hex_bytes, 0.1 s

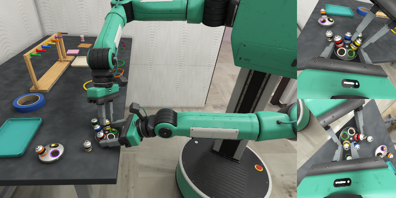R -131 424 489, 6 94 -34, -46 -28 -84, 26. L -118 455 453, -90 40 15, 16 0 99, 79. Camera 471, 2 56 83, 100 -4 0

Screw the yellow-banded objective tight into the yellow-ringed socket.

7F98007FC7FE80554BC448008008008008008005DD
